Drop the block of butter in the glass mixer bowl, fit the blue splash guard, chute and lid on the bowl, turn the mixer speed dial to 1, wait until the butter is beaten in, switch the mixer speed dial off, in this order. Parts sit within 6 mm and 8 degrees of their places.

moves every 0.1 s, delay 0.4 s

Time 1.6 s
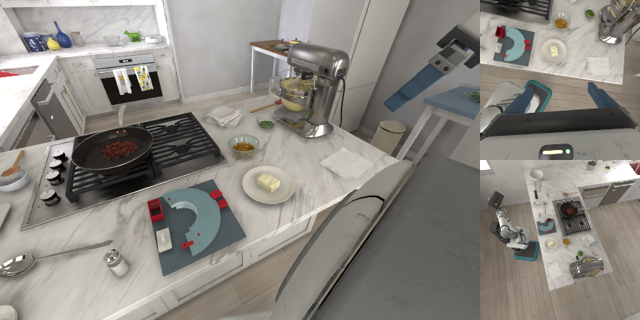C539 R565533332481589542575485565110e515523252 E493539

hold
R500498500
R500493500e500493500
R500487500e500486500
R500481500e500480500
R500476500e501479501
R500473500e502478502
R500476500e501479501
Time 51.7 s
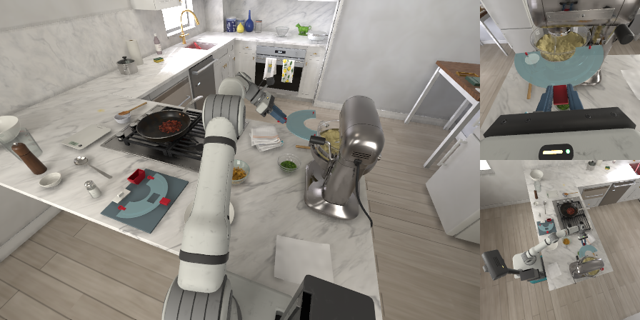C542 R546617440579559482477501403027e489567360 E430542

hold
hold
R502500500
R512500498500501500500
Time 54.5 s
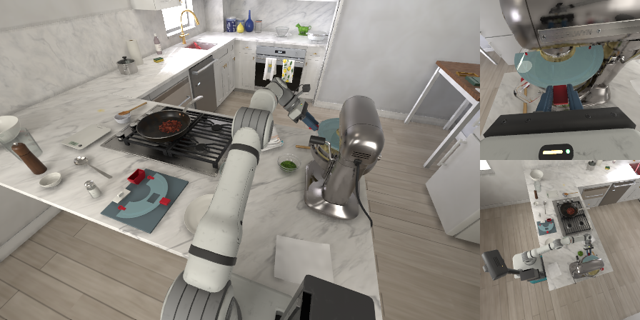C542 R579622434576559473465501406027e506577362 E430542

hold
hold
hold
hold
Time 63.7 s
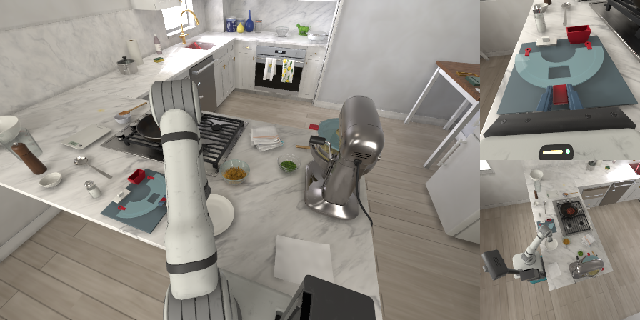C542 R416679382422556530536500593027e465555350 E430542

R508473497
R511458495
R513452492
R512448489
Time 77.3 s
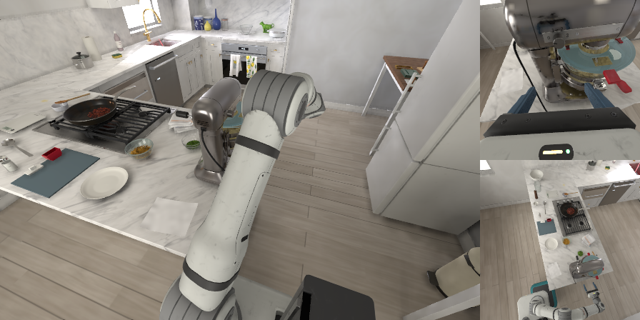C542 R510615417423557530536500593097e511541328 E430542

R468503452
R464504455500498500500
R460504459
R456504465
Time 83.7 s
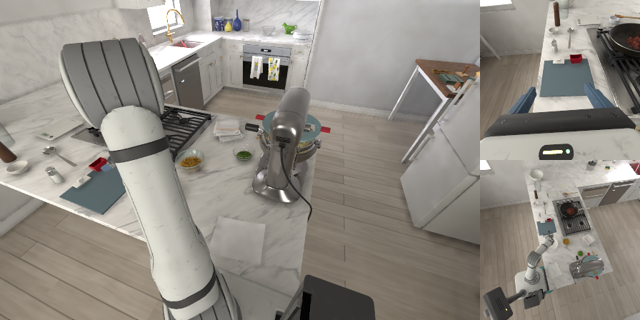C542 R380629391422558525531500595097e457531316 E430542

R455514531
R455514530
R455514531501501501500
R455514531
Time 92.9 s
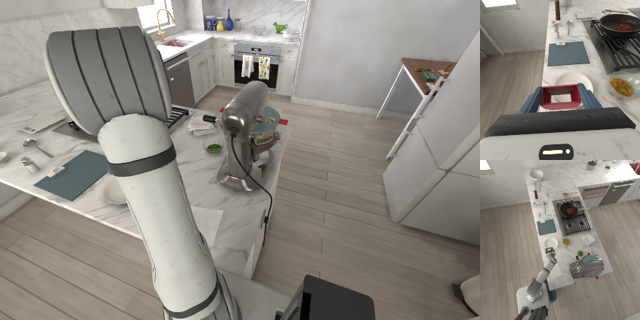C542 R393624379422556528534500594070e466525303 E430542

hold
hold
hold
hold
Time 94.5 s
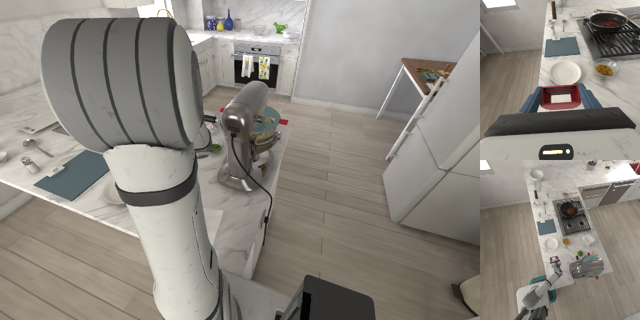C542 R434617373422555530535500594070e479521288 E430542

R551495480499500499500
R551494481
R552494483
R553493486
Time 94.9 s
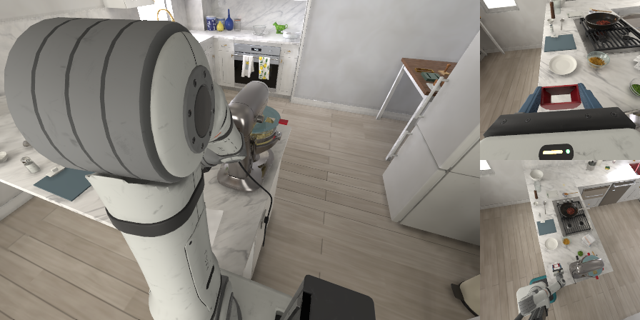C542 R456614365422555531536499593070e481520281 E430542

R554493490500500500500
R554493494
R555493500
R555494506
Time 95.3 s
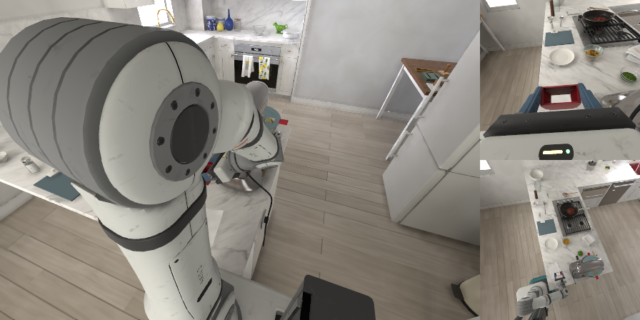C542 R477611358423556531537499593070e482520279 E430542

R553495515
R550496523
R545498533501500500500
R539500540
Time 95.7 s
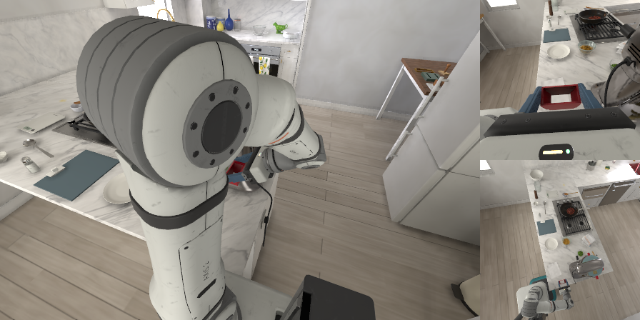C542 R500608358423556531537499593070e490521286 E430542

R531502547501500500500
R524502551501500500500
R519502554502500500500
R517502554
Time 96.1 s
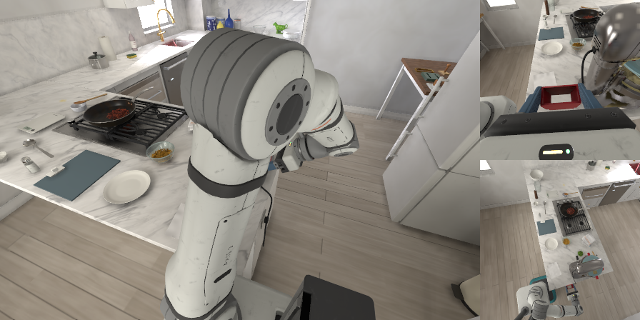C542 R518607372423555531536499593070e504525298 E430542

R517502555
R517502555501500500500
R517502555502500500500
R516501555
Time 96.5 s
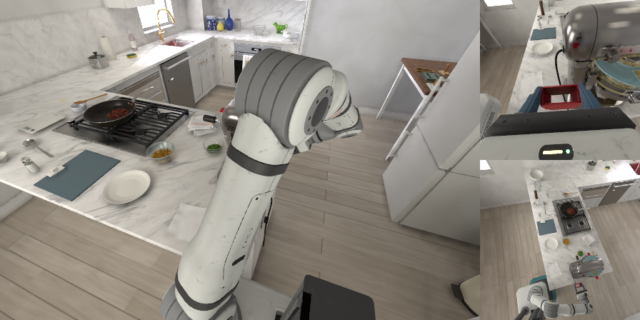C542 R525608391422555530535498594070e514534313 E430542

R517501555
R516501555502500500500
R516502554
R515501550
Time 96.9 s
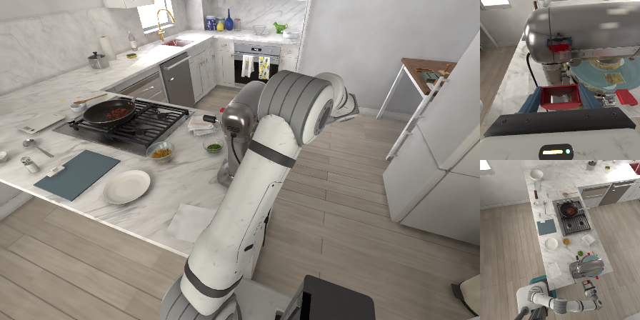C542 R532609413422555531535497594070e522546327 E430542

R511501539
R507501526
R502500513
R500499505501500500500
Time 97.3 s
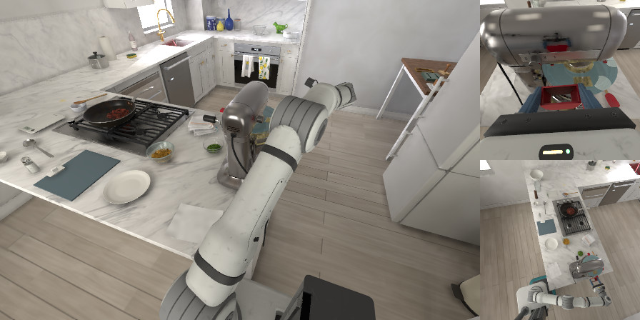C542 R540609436422555531534496594070e529565343 E430542

hold
hold
hold
hold
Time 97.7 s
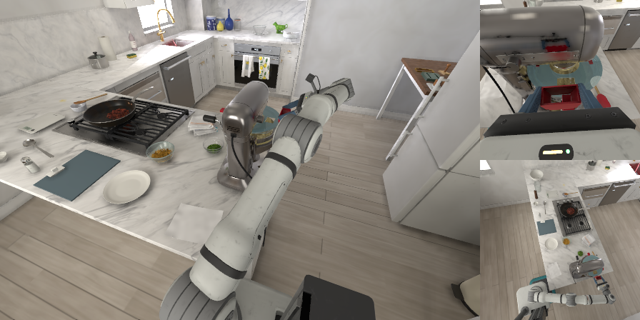C542 R541610441422554531534495594070e532575348 E430542

R492501506502500502500
R483502512504501504500
R477503517505501505500
R476502517505501505500
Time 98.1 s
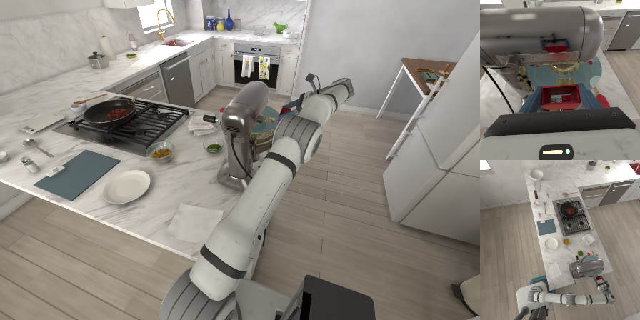C542 R541610441422554531534495594070e532575348 E430542

R479502515505500505500
R484502511503500504500
R492503506502500502500
R497505502
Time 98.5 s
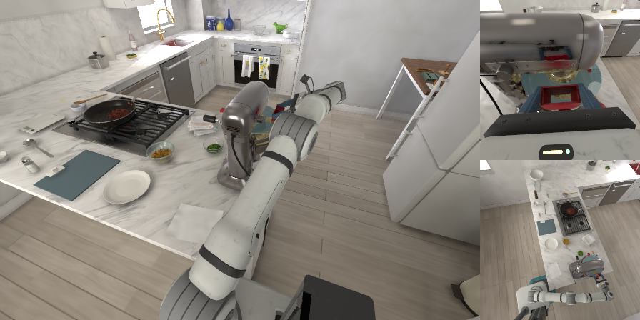C542 R533611447419547535535491593070e529574350 E430542

R500506500
R500506500
R499504499
R499501498
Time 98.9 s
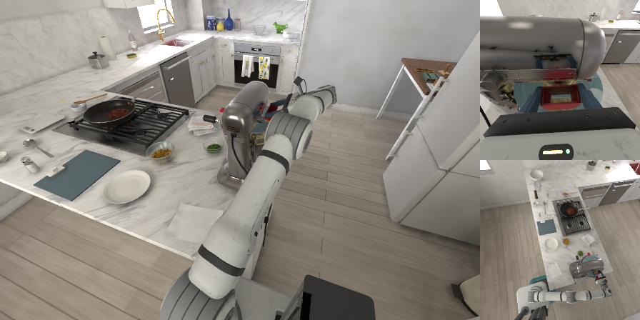C542 R528612450418543537536489593070e527575351 E430542

R499499497
R499500497
R499501499497500501500
R500501501494500502500
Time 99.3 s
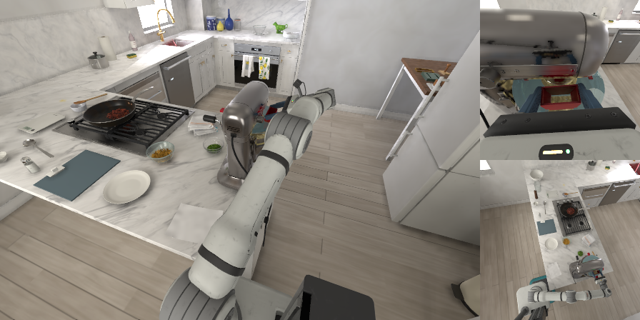C542 R528614450417543537536489593070e527575351 E430542

R501502502493499503500
R501501502494499503500
R501501501
R502500501
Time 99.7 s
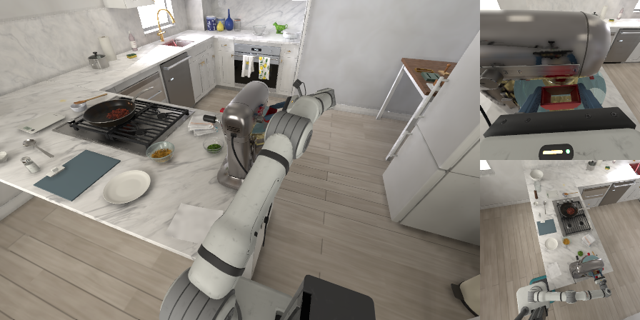C542 R528614450417543535536493593070e527576352 E430542

R503499500
R503500500499500499500
R501502501498500496500
R499503501497500492500
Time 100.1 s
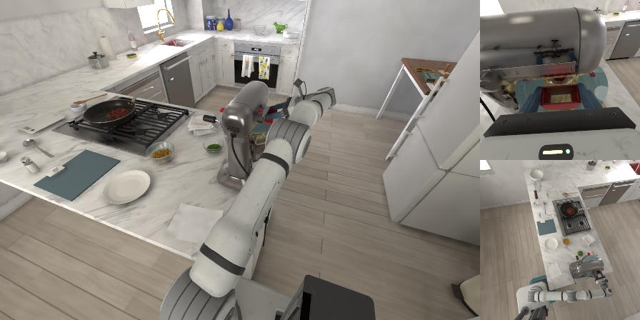C542 R529614450416543532535499594070e529581353 E430542

R498503501497500490500
R498503501497501490500
R499503501498501494500
R499503500499500497500
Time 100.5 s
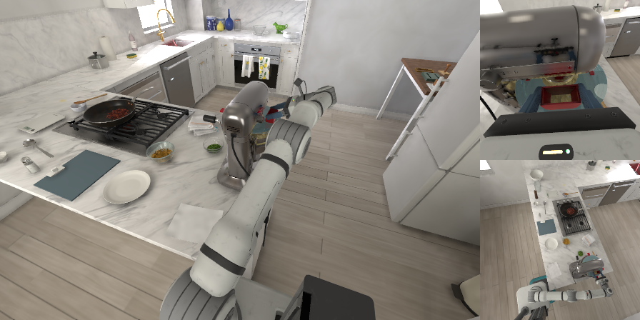C542 R529615450419550530535500594070e528581354 E430542

R499504501
R499503501
hold
R499502500
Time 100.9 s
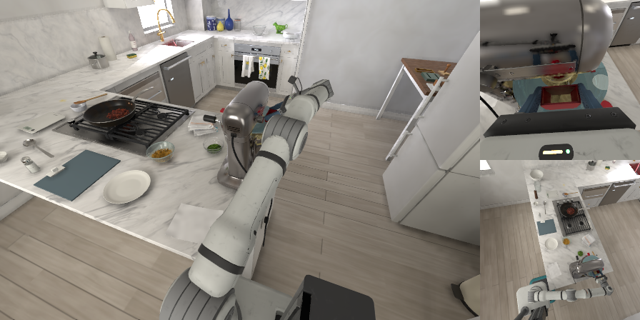C542 R528617451423557529535499594070e526578354 E430542

hold
hold
R500500500500500500500
hold
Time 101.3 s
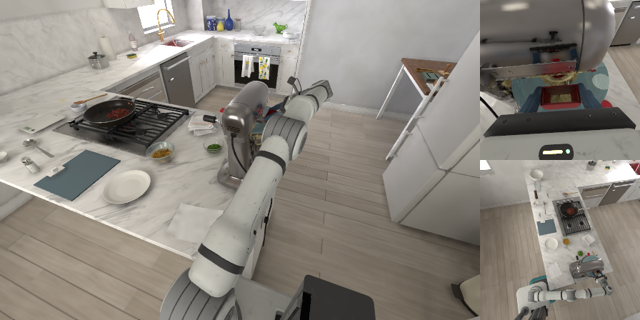C542 R528617451423557530535499594070e526578354 E430542

hold
hold
R500500500500500500520
hold
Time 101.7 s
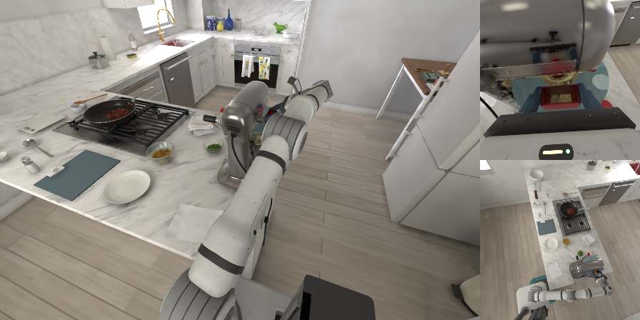C542 R528617451423557530535499594070e526578354 E430542

hold
hold
hold
hold
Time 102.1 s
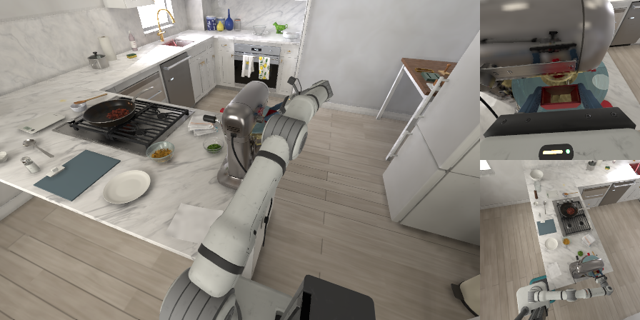C542 R528617451423557530535499594082e526578354 E430542

hold
R509497497499502500500
R522493493499504500500
R537488487500507500500
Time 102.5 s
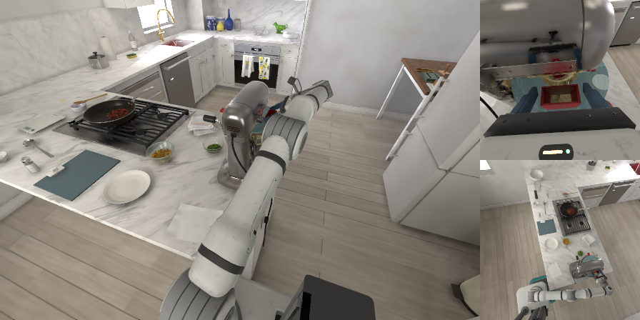C542 R528617451423557530535499594090e526578354 E430542

R545485481500509500466
R535486469500507500500
R516493457500504500500
R496498448
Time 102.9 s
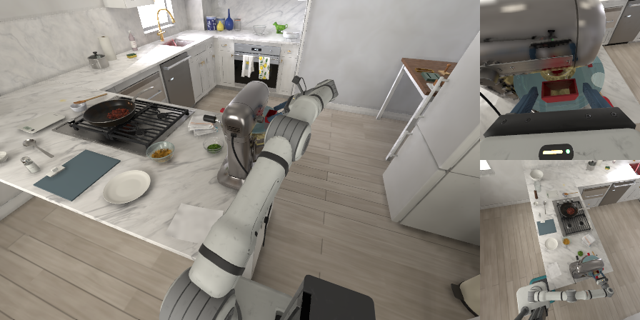C542 R537614448425557533540500592090e529577351 E430542

R484502445
R479504444499499500500
R478505445499498500500
R478505445
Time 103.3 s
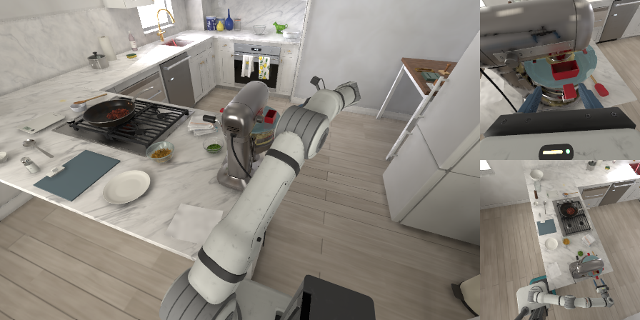C542 R544611429428557539547499588059e530560338 E430542

R478505446499497499500
R476505446
R475505447499497500500
R473505448
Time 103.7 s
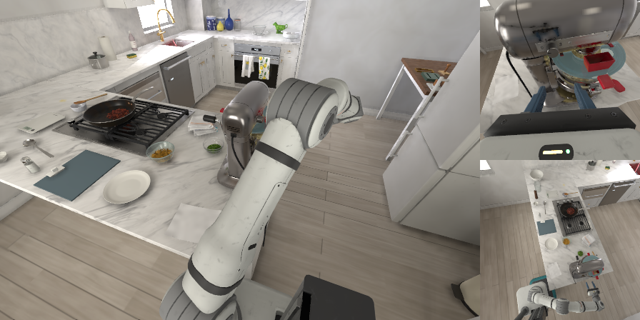C542 R537613409427556539547499588056e522543323 E430542

R472505449500498500500
R469505451500498500500
R465505453499497500500
R461506457499497500500
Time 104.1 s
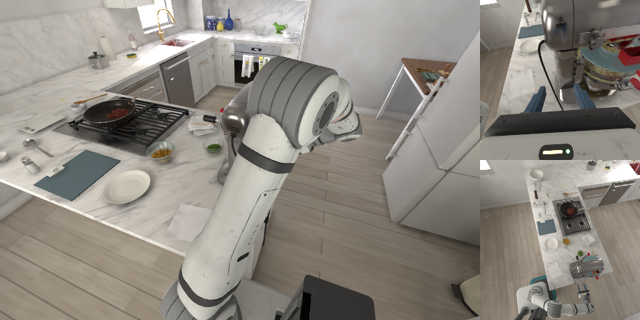C542 R525615385426557537544499590056e514532310 E430542

R457506462499497500500
R452505472
R448505483500497500500
R445505495500497499500
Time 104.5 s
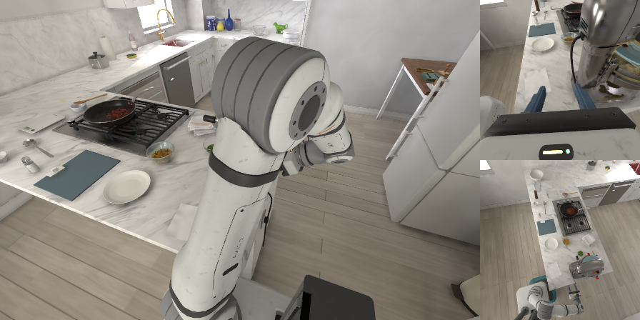C542 R510618366425557535542499591056e503525298 E430542

R444504503
R443503509500498500500
R444503512
R445503515500498500500
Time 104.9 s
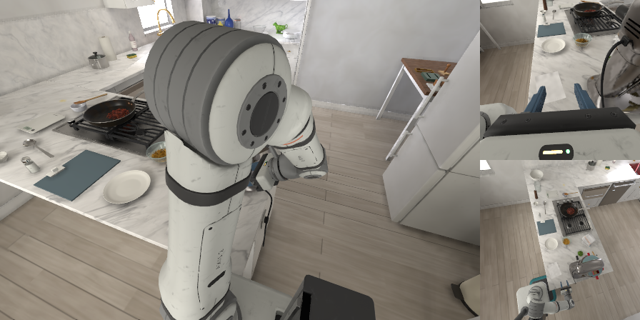C542 R491620360425557533539499592056e492522290 E430542

R445503516
R444502516
R444501516
R444501516500499501500
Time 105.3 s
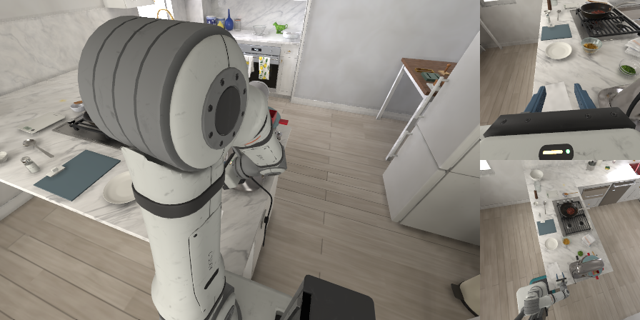C542 R468621364424558531537499593056e485521287 E430542

R444501515
R444502516
R443501516
R443501517500499500500
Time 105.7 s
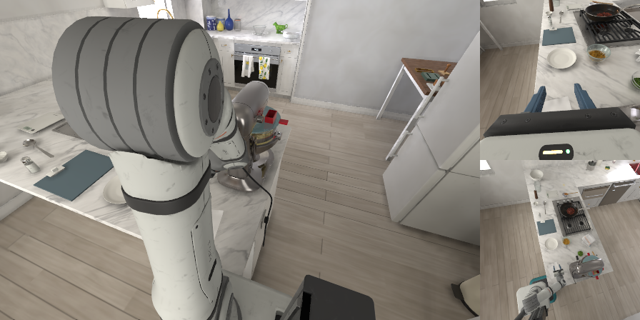C542 R441623371424558529536500593056e481521289 E430542

R444501518
R446501519500499501500
R447500518
R456500516
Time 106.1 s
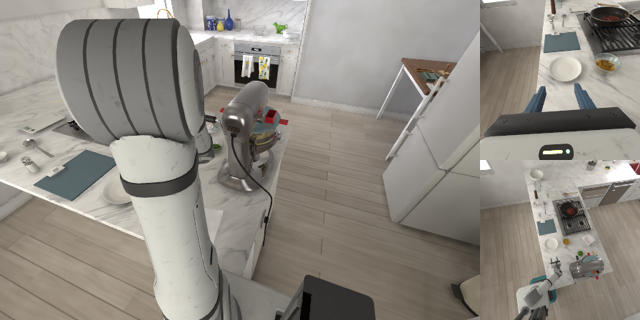C542 R418624377424558528535500594056e476522296 E430542

R467500512
R481499508
R492499503
hold
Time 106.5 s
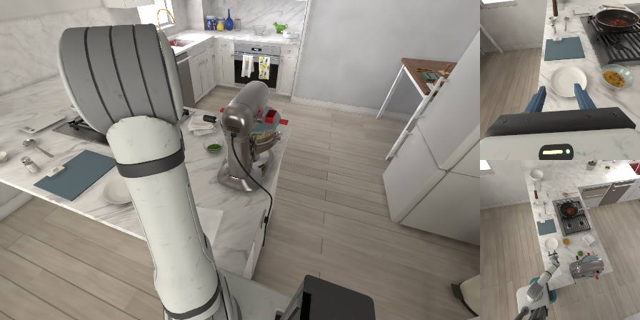C542 R400624382423558528534500594056e469525304 E430542

hold
hold
hold
B501500500
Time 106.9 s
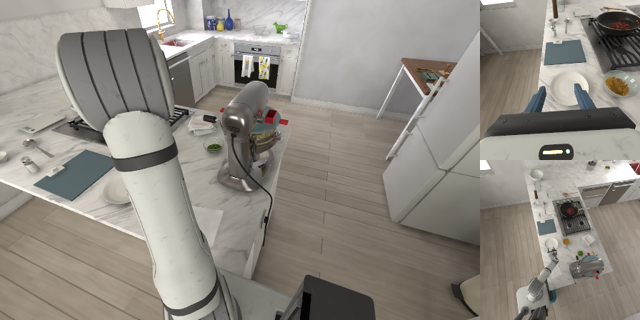C542 R395624384423557528534500594056e466525306 E430542

B508500500
B519500499
B530500499
B537500498
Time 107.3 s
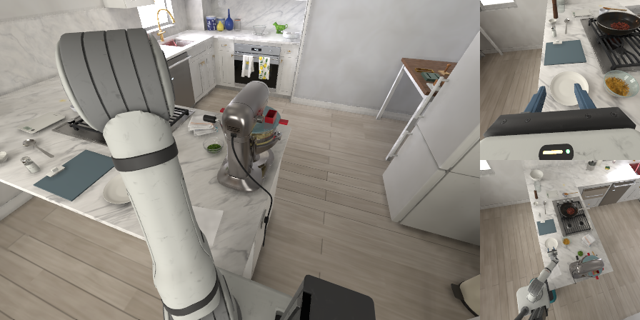C542 R395624384423557528534500594056e466525306 E430542

B542500497
B542500497
B539500496
B532500496
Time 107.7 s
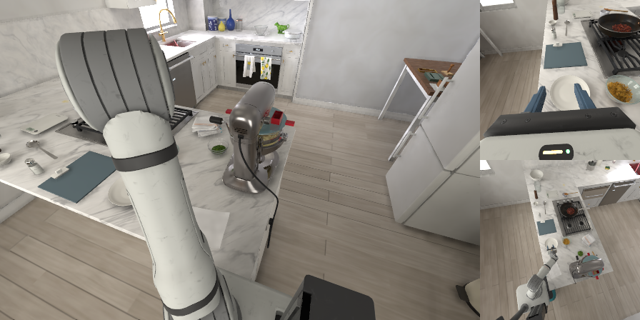C542 R395624384423557528534500594056e466525306 E430542

B522500496
hold
hold
hold
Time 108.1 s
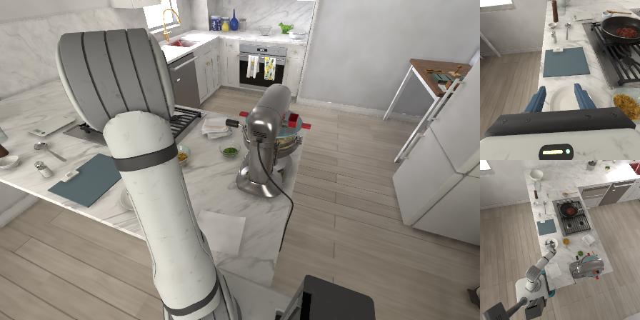C542 R396624384423557528534500594056e467525306 E430542

hold
hold
hold
R499500500 B500500500
